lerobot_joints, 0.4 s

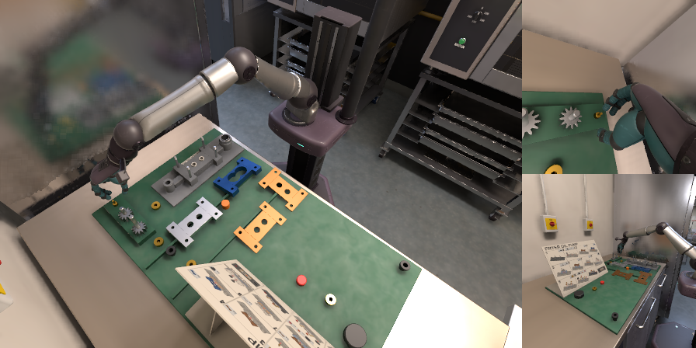R joints 12 53 1 49 -21 47 34, 768 -180 95, -2 0 -100, 81 -59 -1, 31, tips 15 24 124, 24 70 125, 6 70 125, -10 40 66, -21 39 60. Torso joints 595. Base. Camera 849 449 817, -47 -38 -79, -65 76 2
{"j1.pos": 12.3, "j2.pos": 52.5, "j3.pos": 1.4, "j4.pos": 48.7, "j5.pos": -21.1, "j6.pos": 47.0, "j7.pos": 34.1, "grip.pos": 32, "thumb_x.pos": 15.2, "thumb_y.pos": 24.0, "thumb_z.pos": 124.1, "index_x.pos": 24.1, "index_y.pos": 70.1, "index_z.pos": 125.4, "middle_x.pos": 6.3, "middle_y.pos": 70.0, "middle_z.pos": 125.1, "ring_x.pos": -9.6, "ring_y.pos": 39.8, "ring_z.pos": 65.8, "little_x.pos": -21.4, "little_y.pos": 38.7, "little_z.pos": 59.9, "t1.pos": 594.9, "forward.pos": 0.0, "left.pos": 0.0, "turn_left.pos": 0.0}

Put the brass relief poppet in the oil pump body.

{"j1.pos": 15.6, "j2.pos": 56.6, "j3.pos": 4.9, "j4.pos": 44.9, "j5.pos": -19.6, "j6.pos": 44.0, "j7.pos": 26.4, "grip.pos": 32, "thumb_x.pos": 14.5, "thumb_y.pos": 24.2, "thumb_z.pos": 124.1, "index_x.pos": 24.0, "index_y.pos": 70.6, "index_z.pos": 125.3, "middle_x.pos": 6.2, "middle_y.pos": 70.1, "middle_z.pos": 125.1, "ring_x.pos": -9.7, "ring_y.pos": 39.7, "ring_z.pos": 65.9, "little_x.pos": -21.2, "little_y.pos": 38.6, "little_z.pos": 59.9, "t1.pos": 595.0, "forward.pos": -0.1, "left.pos": 0.1, "turn_left.pos": 0.0}
